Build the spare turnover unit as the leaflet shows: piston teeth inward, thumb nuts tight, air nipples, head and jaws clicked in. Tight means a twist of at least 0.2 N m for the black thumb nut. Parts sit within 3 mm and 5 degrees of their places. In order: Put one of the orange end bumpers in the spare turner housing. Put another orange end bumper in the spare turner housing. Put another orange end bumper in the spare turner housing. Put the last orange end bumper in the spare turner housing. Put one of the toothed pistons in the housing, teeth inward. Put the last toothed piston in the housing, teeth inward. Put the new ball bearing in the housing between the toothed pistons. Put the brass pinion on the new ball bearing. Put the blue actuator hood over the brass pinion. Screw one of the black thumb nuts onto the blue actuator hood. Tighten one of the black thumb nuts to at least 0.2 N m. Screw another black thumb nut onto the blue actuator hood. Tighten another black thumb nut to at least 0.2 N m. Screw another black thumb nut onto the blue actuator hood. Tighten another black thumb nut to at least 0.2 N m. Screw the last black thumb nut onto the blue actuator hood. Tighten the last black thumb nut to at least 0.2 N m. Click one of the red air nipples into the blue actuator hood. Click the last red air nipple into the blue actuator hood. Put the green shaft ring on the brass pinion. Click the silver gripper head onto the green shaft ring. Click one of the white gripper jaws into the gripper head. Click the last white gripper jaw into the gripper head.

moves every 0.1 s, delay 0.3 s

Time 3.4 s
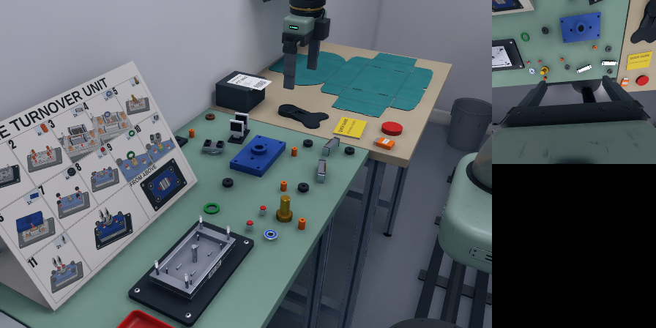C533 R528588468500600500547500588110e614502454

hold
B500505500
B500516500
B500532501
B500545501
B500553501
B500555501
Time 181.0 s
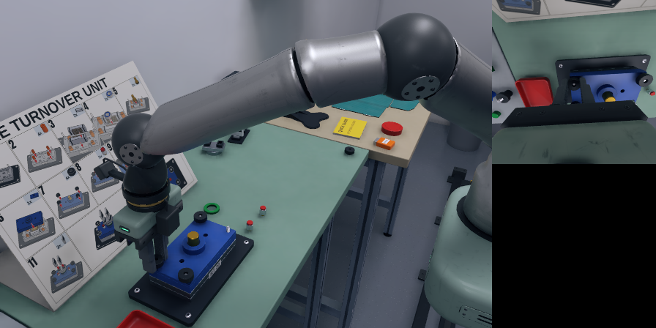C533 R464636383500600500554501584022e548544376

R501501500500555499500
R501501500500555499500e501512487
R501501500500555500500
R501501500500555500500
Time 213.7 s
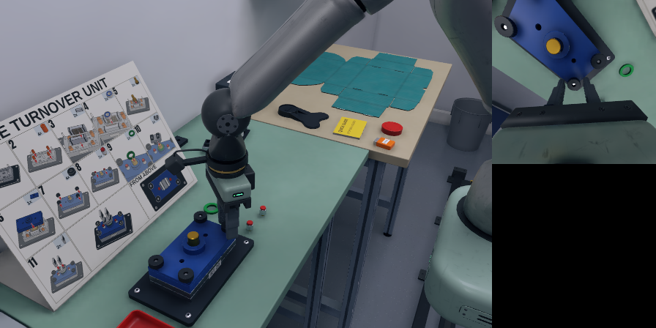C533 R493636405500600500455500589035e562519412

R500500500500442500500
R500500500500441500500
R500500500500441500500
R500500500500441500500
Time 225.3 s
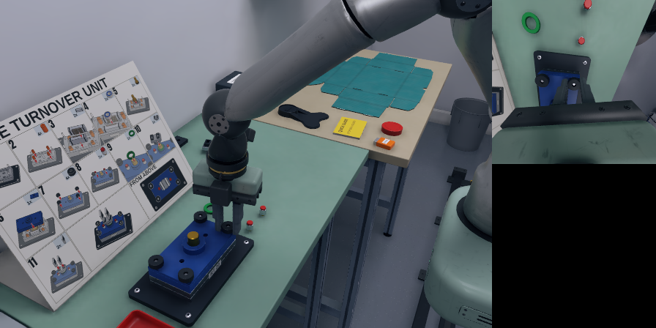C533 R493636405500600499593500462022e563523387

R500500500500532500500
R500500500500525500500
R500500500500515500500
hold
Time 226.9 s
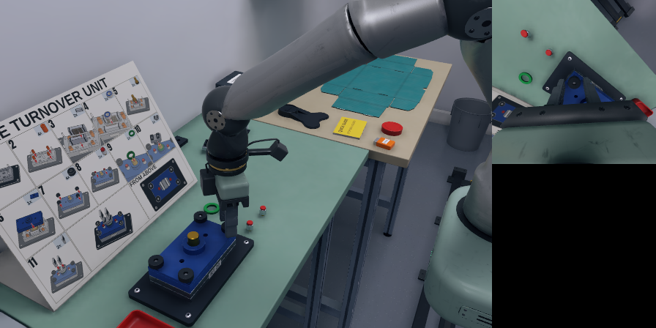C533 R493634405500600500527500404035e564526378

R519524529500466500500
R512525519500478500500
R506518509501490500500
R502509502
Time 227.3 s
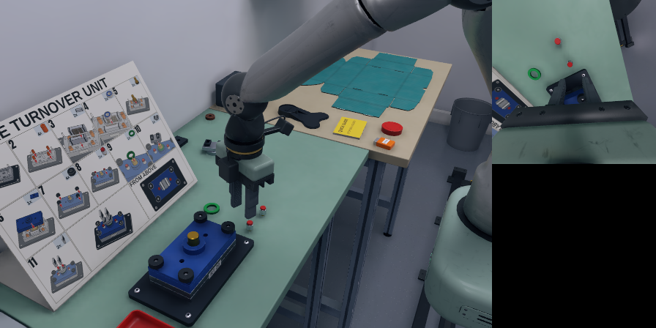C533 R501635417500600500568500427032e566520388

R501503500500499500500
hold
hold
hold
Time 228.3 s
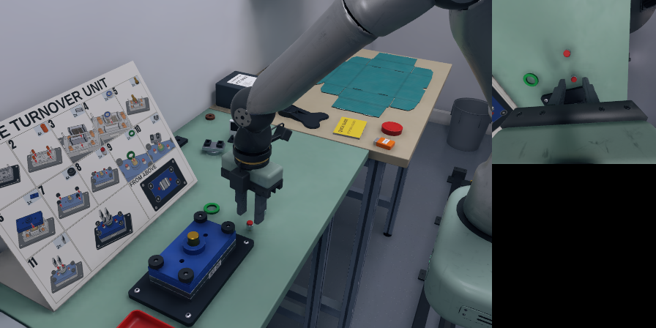C533 R503642421500600500578500438032e563521392

R500507500
R500502500
hold
R500500500500500500468
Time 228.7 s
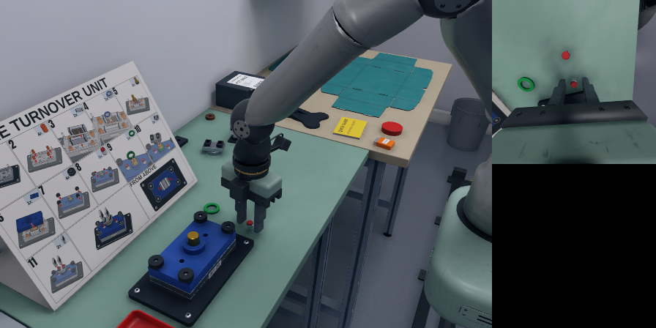C533 R503648421500600500578500438032e560524392

hold
hold
hold
hold
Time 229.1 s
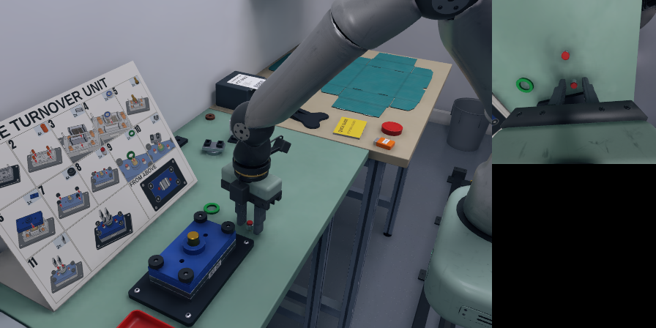C533 R503648421500600500578500438032e559524393

hold
R499491500
R498480498500499500500
R493466493500496500500
R485458487500493499500e516489492
R474462477500488499500
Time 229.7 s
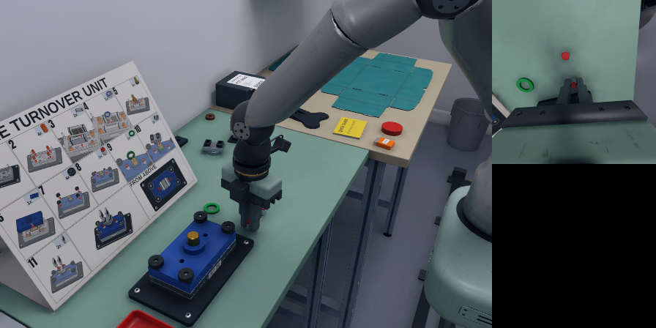C533 R503647421500600500578500438013e560523393

R466474469500483500500
R464491467500482500500
R467503470500484500500
R478511480500489500500
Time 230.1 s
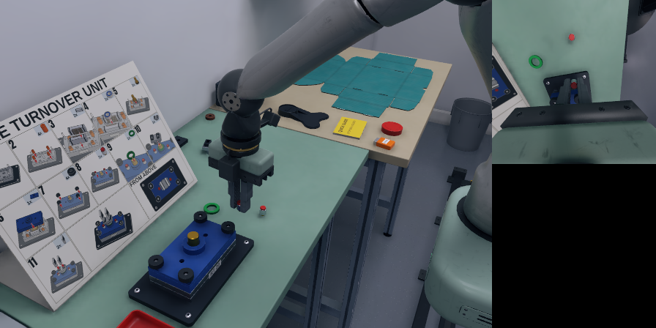C533 R497631415500600500585500447013e566519390

R491514492
R498509499
hold
R500500500
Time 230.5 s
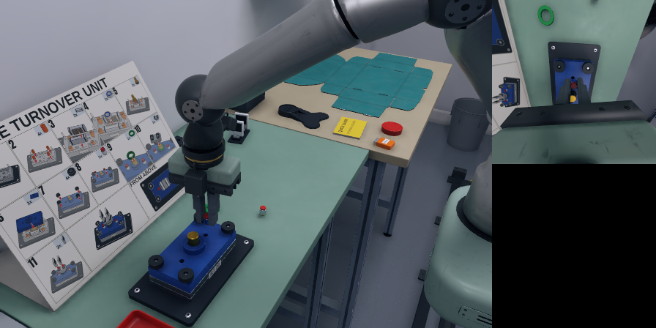C533 R484630402501600500595499468013e560526386

hold
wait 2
R500500500500499500500
hold
hold
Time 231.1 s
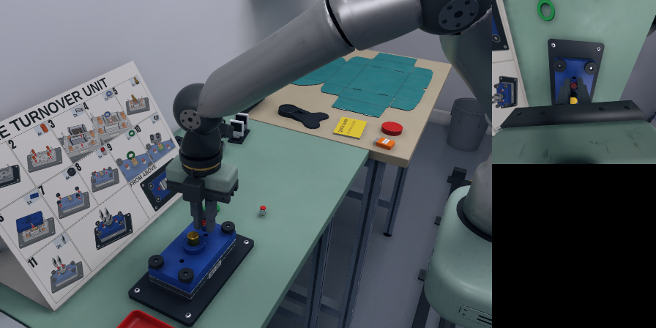C533 R483633402500600500595500468013e559527386

R500504500
R500508500
R500509501
R500508501
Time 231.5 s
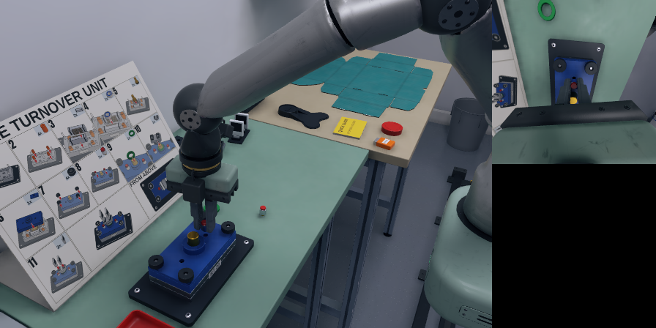C533 R483633402500600500595500469013e559527386

R501507500
R500507500
R500505500
hold
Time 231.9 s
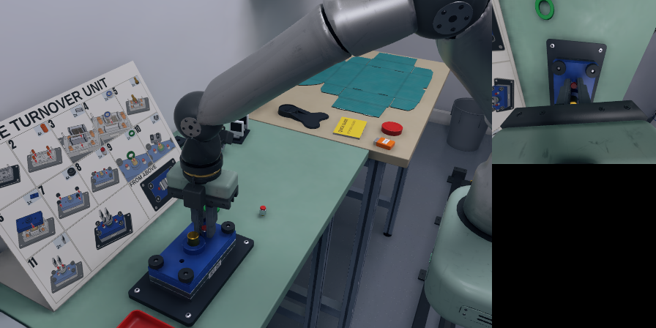C533 R483636402500600500595500469013e557528386

R500505500
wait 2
R500502500
R500500500
R500499500
hold
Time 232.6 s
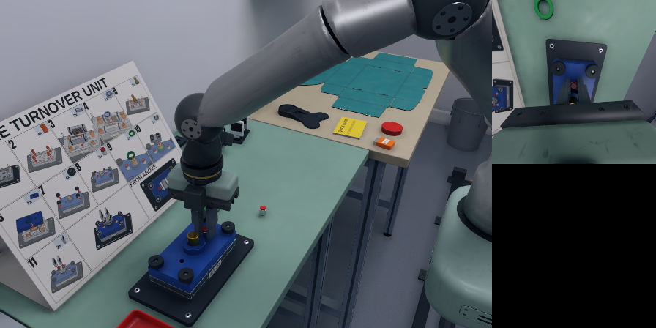C533 R483637402500600500595500469013e557529386

hold
R500500500
R500501500500501500514
R500501500500501500510
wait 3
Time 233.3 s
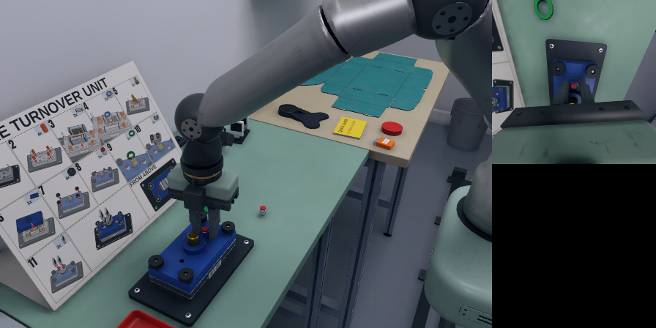C533 R483637402500600500595500468026e557528386

hold
R500493500
R502485503
R512480513
R522481524500499500510
R529492532
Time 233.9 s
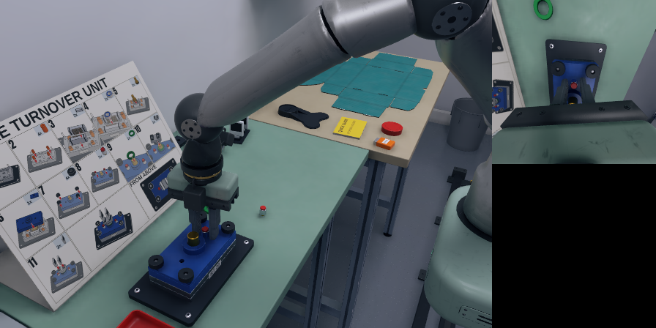C533 R483636402500600500595500468023e557528386

R533506536
R533514537
R533516536
R530518533
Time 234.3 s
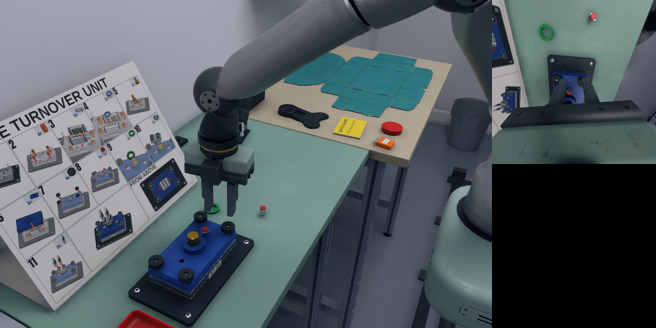C533 R491629411500600500595500469033e564520391

R525518528
R516516518e495503506
R509512509
R503507503
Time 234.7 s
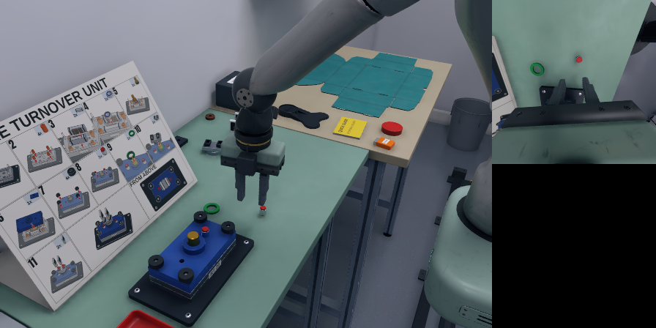C533 R505636427500600500595500469033e566517399

R501502501
hold
hold
hold
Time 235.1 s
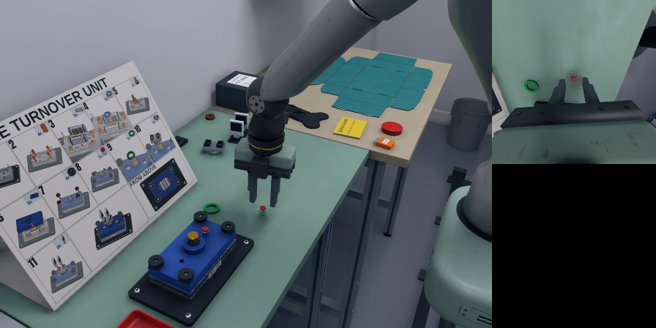C533 R510642433500600500595500469033e565518401

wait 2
R500507500
R500514500
R500516500
R500513500
R500507500
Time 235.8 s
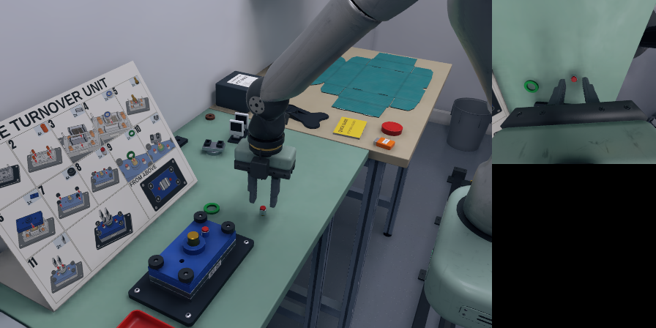C533 R510642433500600500595500469033e564518401

hold
R500500500
R500500500500500500468
hold
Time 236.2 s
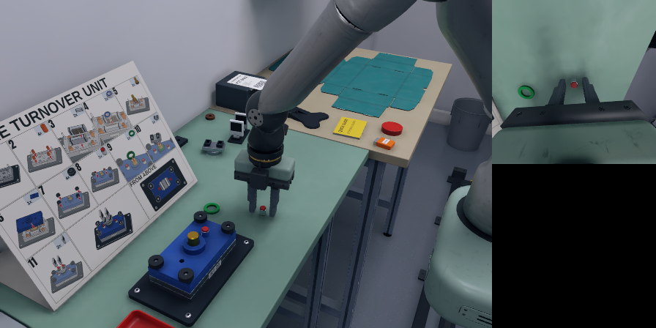C533 R510648433500600500595500469033e561521402

hold
hold
hold
hold
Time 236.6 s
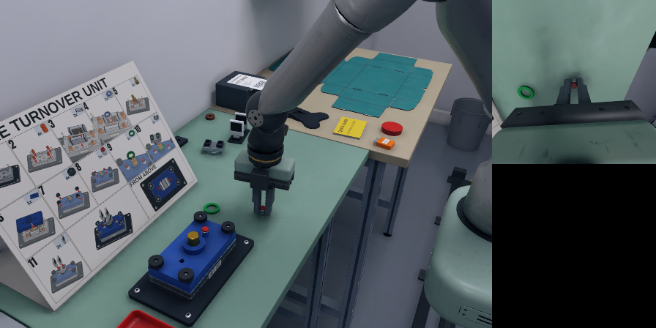C533 R510648433500600500595500469013e561521402

R499492500
R498482498
R492471489
R484465480
R477470471
R472477464
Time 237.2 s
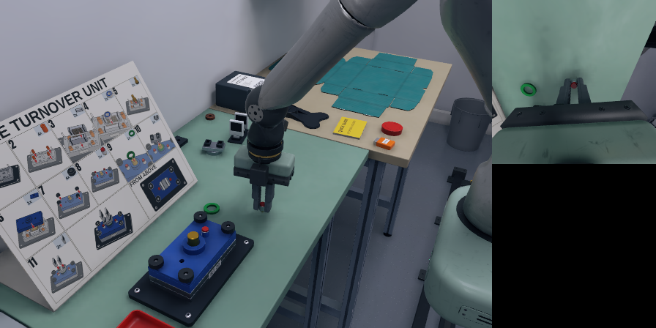C533 R510644432500600500595500469013e563519401

R469483460
R468485459
R468486459
R468487458
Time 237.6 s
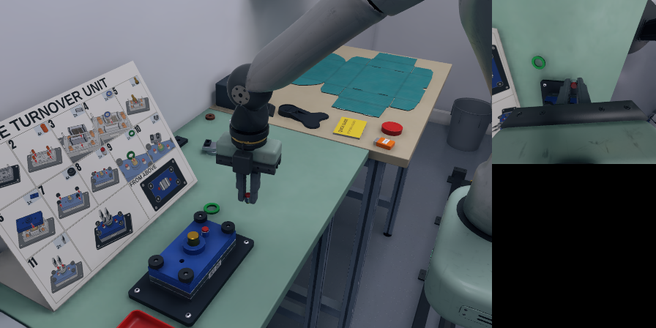C533 R502632422500600500595500469013e567517395

R468490458
R468496460
R473509466
R481521475
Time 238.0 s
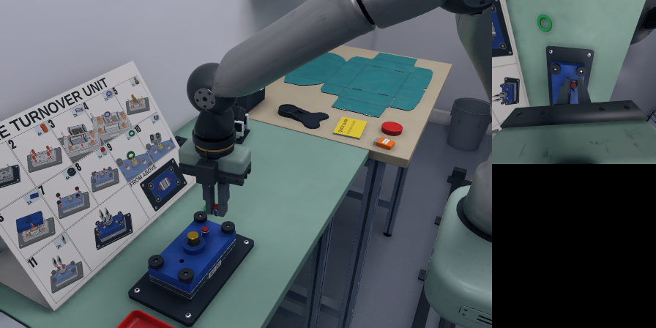C533 R487625402500600500595500469013e564522387

R489522486
R496516495
R499508500
hold
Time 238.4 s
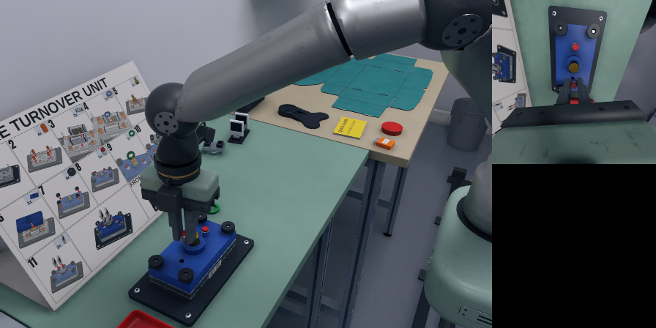C533 R475628387500600500595500469013e557531381

hold
hold
hold
hold
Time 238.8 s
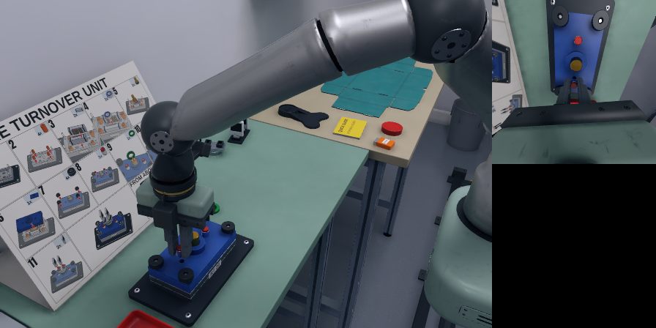C533 R474632386500600500595500469013e555534380

hold
R501504500
R501508500
R500510500
R500509500
R500507500
R500506500
R500505500
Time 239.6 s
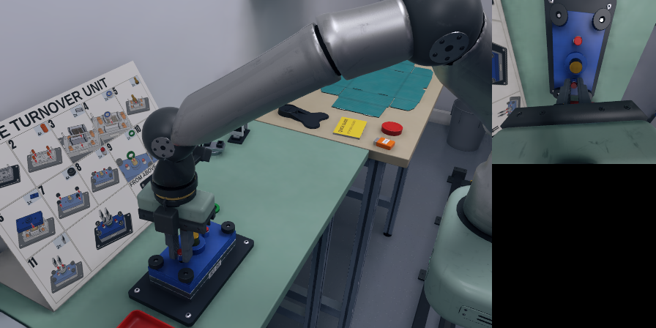C533 R474635386500600500595500469013e554535380

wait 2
R500502500
R500500500
R500499500
hold
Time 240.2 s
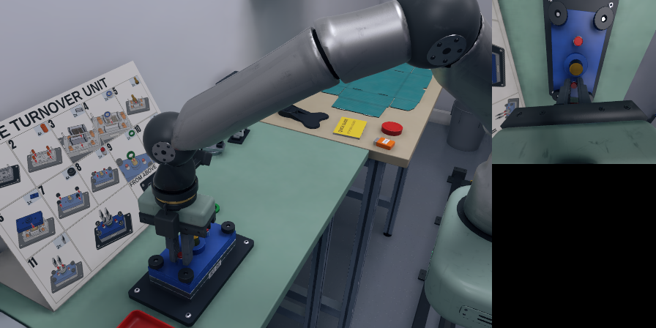C533 R474637386500600500595500469013e554535380

hold
R500500500
R500501500500500500515
R500501500500500500509
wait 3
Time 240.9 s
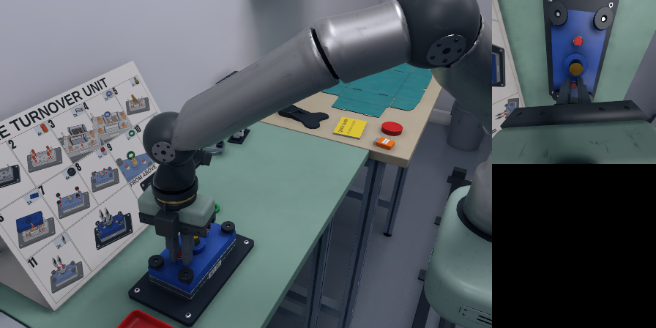C533 R474637386500600500595500469021e554535380

hold
R500492500
R501482503
R503471514500499500500e509487506
R505468527499497499531e510484512
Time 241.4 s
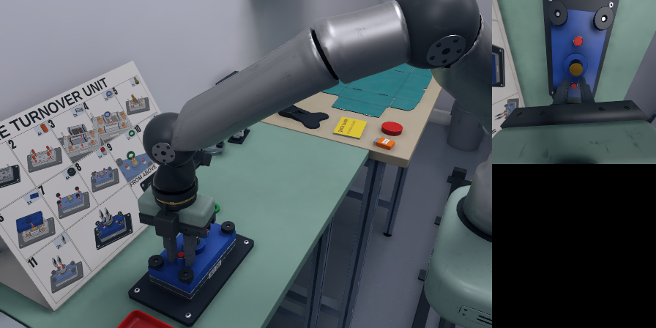C533 R474637386500600500595500469022e554535380

R507482540499496500500
R509500550500495500500
R510511553501495500500
R509514553500495500500
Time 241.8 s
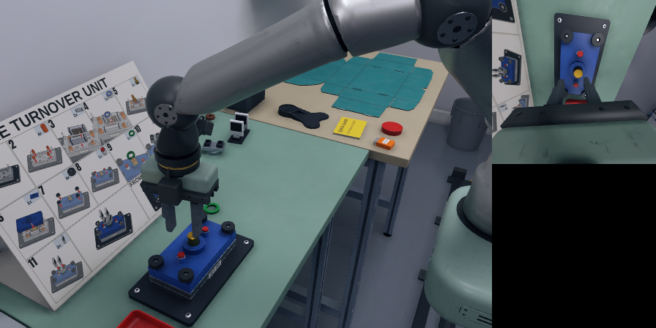C533 R475626392500600500596500471036e557530383

R509516552500495500500
R509519551500495500500
R509522545500496499500
R507525537500496500500
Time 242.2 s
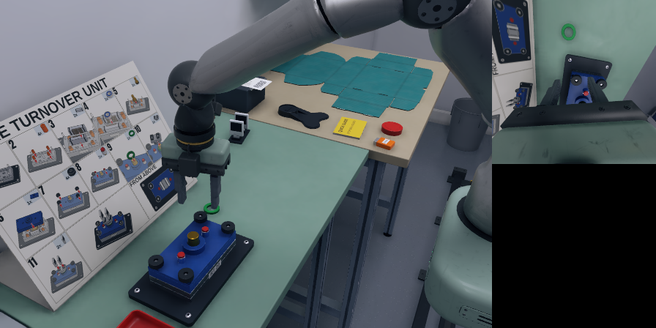C533 R479629417500600499598500479053e556527393

R504523522
R502516510
R500508503
R500503500
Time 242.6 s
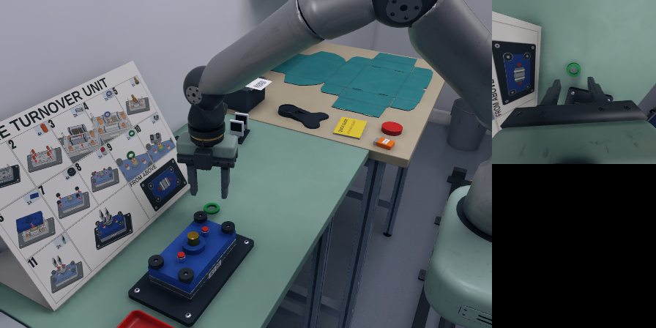C533 R482638434500600499599500485053e551530403

hold
hold
hold
hold
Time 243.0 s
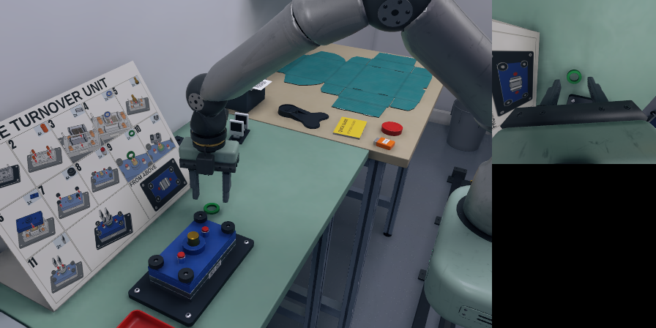C533 R483643437500600499599500486053e549532405

hold
R500508500
R500515500
R500517501
R501514501
R501508500
R500502500
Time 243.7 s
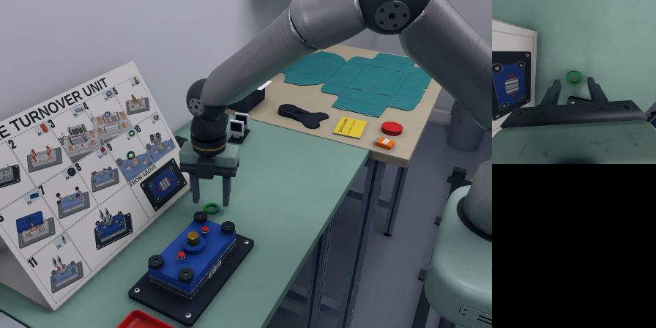C533 R483645436500600500599500486053e548533405

hold
R500500500500500500460
R500500500500500500460
R500500500500500500460
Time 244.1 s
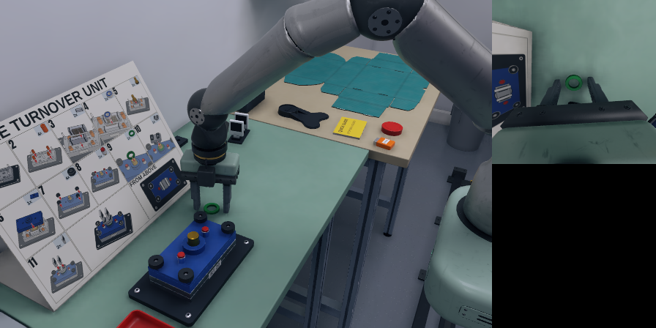C533 R483650437500600500599500486053e547535405

R500500500500500500490
R500500500500500500490
R500500500500500500490
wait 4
R500493499
R499484498
R499473493500499500500
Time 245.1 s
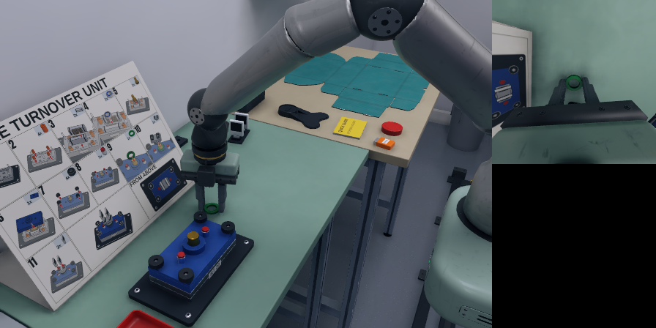C533 R483650437500600500599500486032e547535405

R498465485
R497465473500498499500
R496470464500498499500
R495478458501498500500
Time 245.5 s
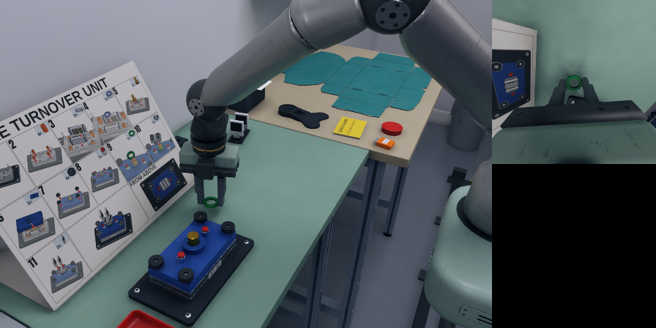C533 R483643435500600499599500486032e550532404

R495483455500497500500
R494487453500497500500
R494488453500497500500
R496493456500497500500e505502479
